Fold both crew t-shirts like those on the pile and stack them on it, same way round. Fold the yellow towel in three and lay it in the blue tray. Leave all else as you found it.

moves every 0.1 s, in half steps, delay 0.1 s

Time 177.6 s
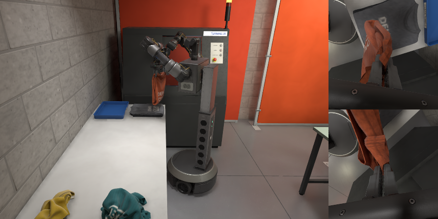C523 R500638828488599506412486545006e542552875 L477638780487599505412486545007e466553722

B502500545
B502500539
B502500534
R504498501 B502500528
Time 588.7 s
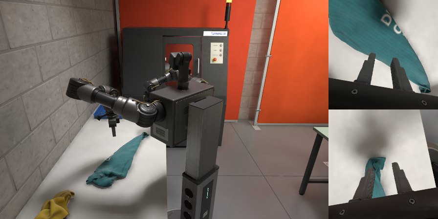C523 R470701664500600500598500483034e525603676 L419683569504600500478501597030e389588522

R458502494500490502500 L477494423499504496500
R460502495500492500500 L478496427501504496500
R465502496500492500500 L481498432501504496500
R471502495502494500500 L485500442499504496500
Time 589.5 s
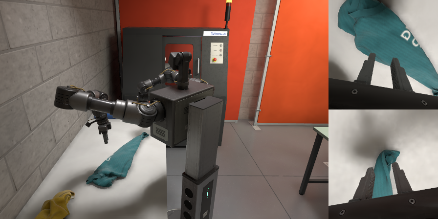C523 R459702662500600500600500492034e514605669 L412682547509600500482502598030e387590494

L500500500500500500500
R500500500
hold
R500498500 L502500502
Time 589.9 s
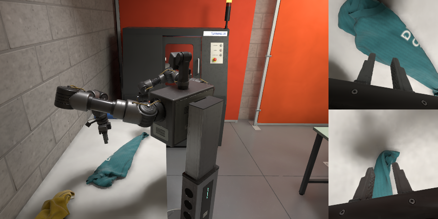C523 R459702662500600500600500492034e514605669 L412682547509600500482502598030e387590494

R505500503 L503500506 B500500501
B500500503
R507500503500502500500 L501500504500502500500 B500500506
R507498503 L499500504 B500500508
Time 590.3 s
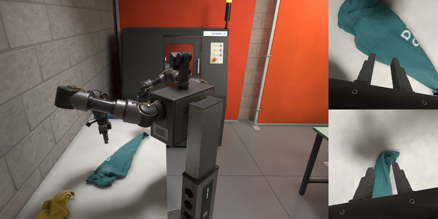C523 R459702662500600500600500492034e514605670 L412682547509600500482502598030e387590494

R509498504 L499500506500502500500 B500500510
R512500508500502500500 L500498512500502500500 B500500512
R516500511500504500500e512494508 L503498518500504500500 B500500514
R521500512500506500500e516492511 L502500522500504500500 B500500515
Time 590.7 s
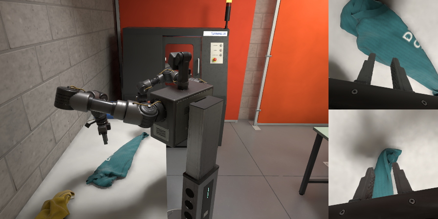C523 R457702661500600500600500494034e511605670 L412682545509600500480502598030e388590492

R525500514500506500500 L502500524500506500500 B500500516
R530500517500506500500 L503500526500506500500 B500500518
R530500519500506500500 L504500530500508500500 B500500519
R533498522500508500500 L502500532500508500500 B500500520
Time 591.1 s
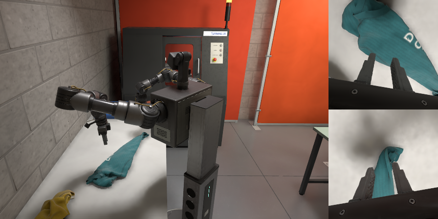C523 R455702660500600500600500495034e509604672 L412682544509600500479502598030e390589490

R537500524500508500500 L503500536500508500500 B500500521
R539500525500510500500 L503498538500508500500 B500500523
R539500523500510500500 L503500538500508500500 B500500524
R541500525500510500500 L503500540500510500500 B500500524
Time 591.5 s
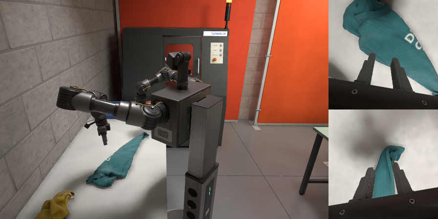C523 R454702659500600500600500495034e507604675 L412682543509600500478502598030e392589488

R544500528500510500500 L504500542502510500500e502492544 B500500524
R546500530500510498500 L504500544502510502500 B500500525
R546500530500510498500 L505498546500510502500 B500500526
R546500530500510500500 L505500546500510500500 B500500525
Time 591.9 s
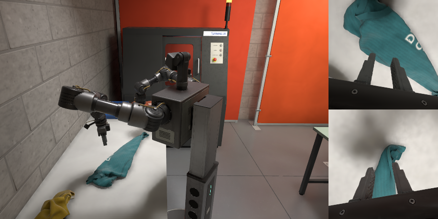C523 R454702659500600500600500496034e505604678 L412682542509600500478502597030e395588487

R548500530500510500500e546494528 L503500546500512500500 B500500525
R549500532500512500500e546492526 L503500548500512500500 B500500525
R548498530500510500500 L505498548500512500500 B500500525
R548500530500510500500 L505500546500510500500 B500500524
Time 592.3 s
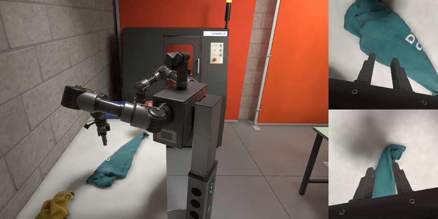C523 R453702659500600500600500496034e502603681 L412682542509600500478502598030e399587486

R546500530500510500500 L503500546500510500500 B500500523
R546500530500512498500 L503500546500510500500 B500500523
R546500528500510498500 L504500544500510500500 B500500522
R544500528500510500500 L504500542502510500500 B500500521
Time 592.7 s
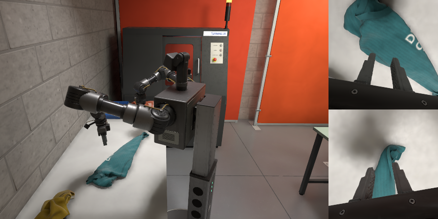C523 R454702659500600500600500496034e501603684 L412682542509600500478502598030e402587486

R542500527500510500500 L503500540502510500500 B500500519
R539498525500510500500 L503498540500508502500 B500500518
R539498523500508500500 L503498538500508502500 B500500517
R535500522500508500500 L502500534500508500500 B500500515
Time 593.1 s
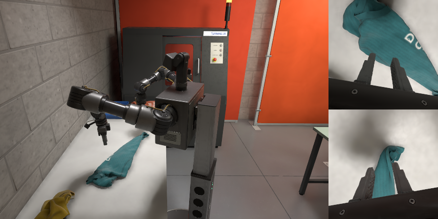C523 R455702660500600500600500495034e501603686 L412682543509600500479502598030e405588486

R532500520500508500500 L502500532500508500500e504494534 B500500513
R530500519500506500500 L504500530500508500500 B500500511
R528500517500506500500 L503500526500506500500 B500500510
R525500516 L502500522500504500500 B500500508
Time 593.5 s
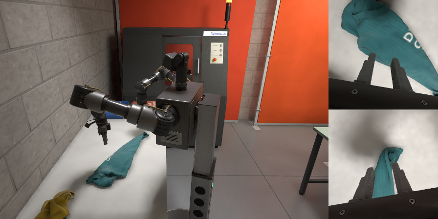C523 R456702661500600500600500494034e502604688 L412682544509600500480502598030e408587488

R521500512500504500500 L502500520500504500500 B500500506
R516500509500504500500 L501500516500504500500 B500500503
R514500508 L500500512
R511500506 L502500510500502500500
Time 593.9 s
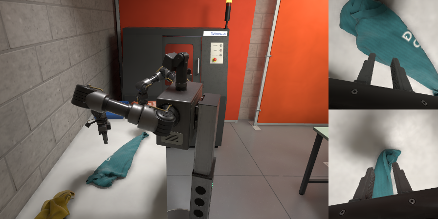C523 R458702662500600500600500493034e504604690 L412682546509600500481502598030e409587490

R507500505500502500500
R504500501 L501500504
R502500502 L500500502
hold
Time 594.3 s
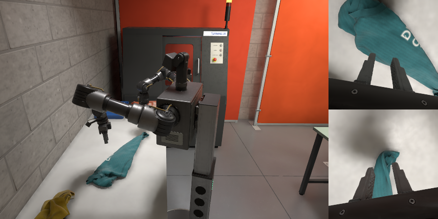C523 R459702663500600500600500492034e506604690 L412682547509600499482502598030e409587491

hold
hold
R502502498 L507506495500494500512
R501506496 L517514491500486502500
R501510494500498500500 L528526485499478504500
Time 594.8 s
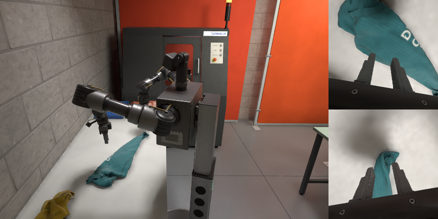C523 R460702663500600500600500492034e506605690 L413683547509600500480502598030e409587491

R503512493500496500500 L533532482499472504500
R503514493 L537538479499466504500
R505516493500496500500 L540542476499462504500
R502516491 L540544476499462506500
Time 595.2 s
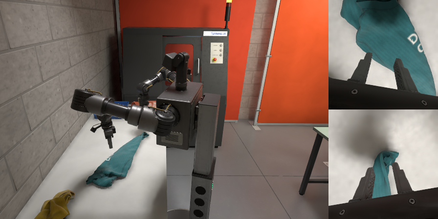C523 R460705661500600500600500493034e505606690 L419689544506600500461502592042e408592489

R504516491500496500500 L538544477499462506500
R503516493500496500500 L536542477499462506500
R505514493 L536542477499462504500
R503514493500496500500 L537544479499460504500
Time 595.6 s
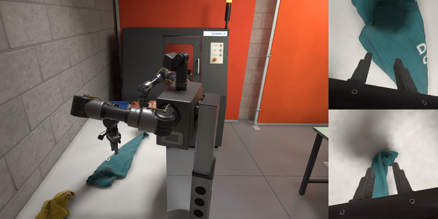C523 R461708660500600500600500496034e504608690 L426697539502600501439500579042e406599488

R505514493 L533544482498460502500e499534514
R505514495 L533544482498460502500
R505514495500498500500 L531544482498458500500
R505514495500496500500 L531544482500458500500
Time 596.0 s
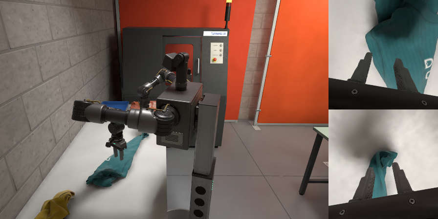C523 R462711659500600500600500498034e504609690 L433706536500600500420500560042e406606490

R505514493 L529544482500458500500
R505512493 L525542483500460500500
R505510495500498500500 L524538487500464500500
R504508497 L519530490500470500500
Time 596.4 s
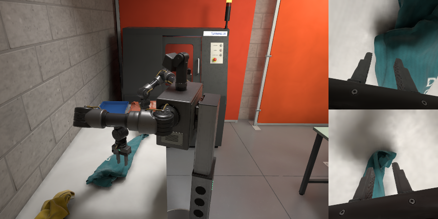C523 R462713658500600500600500499034e503611690 L438714532500600500407500536042e405614491

R504506497500498500500 L515522493500478500500
L509512494500486500500
L504506497
R500500500
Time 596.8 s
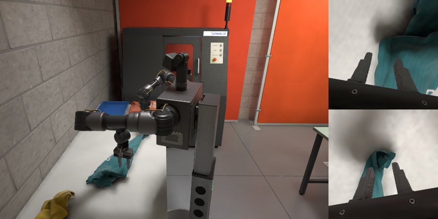C523 R463714657500600500600500501034e503612690 L441718531500600500403500523042e406620491

hold
hold
L498514500
L498528500
L498538500
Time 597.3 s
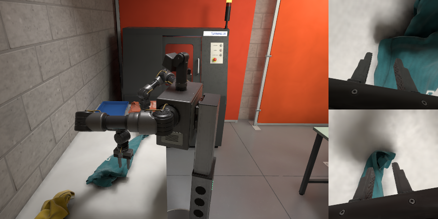C523 R463714657500600500600500501034e503612690 L440720531500600500403500523042e406620491

L498538500500498500500e502528500
L500538500502498502500e505526503
L500538500503498507500e506528509
L500538500502500512500e507534513
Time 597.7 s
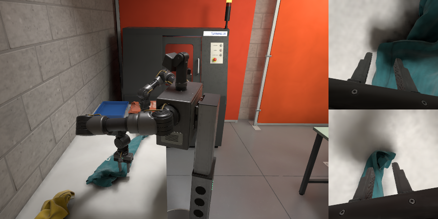C523 R463714657500600500600500500034e503612690 L440727531499600500403499522042e406626491

L500534500503500514500e509536517
L500522500e506522511
L502510500
hold
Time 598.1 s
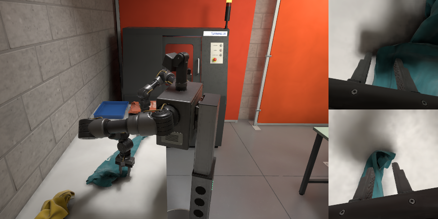C523 R463714657500600500600500500034e503612690 L440733531492600502403492522042e408632494

hold
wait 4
L500502500
L500504500
hold
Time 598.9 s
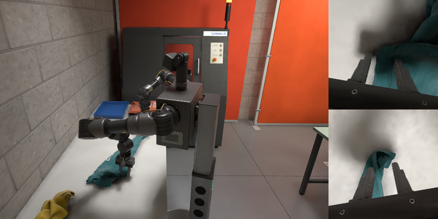C523 R463714657500600500600500501034e503612690 L440733531492600502403492522042e408632494

L500504498
L500504498
L500504500
L500502500
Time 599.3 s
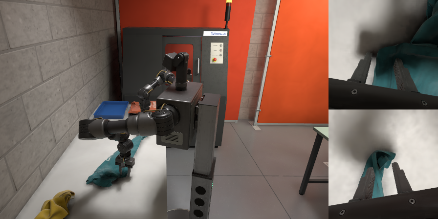C523 R463714657500600500600500501034e503612690 L440734531492600502403492522042e408633493

hold
L500502500
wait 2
L498502500500500502460
L494502501500500502460
L490502502500500502460
L488502502500500500490
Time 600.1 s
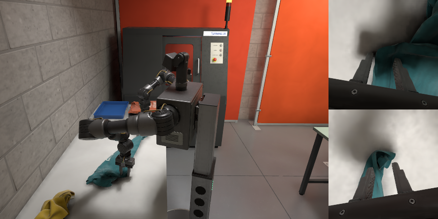C523 R463714657500600500600500500034e503612690 L440734531492600502403492522032e408633494

L490502502500500500492
L494502501500500500490
L498502500500500500490
L502504500500500500495
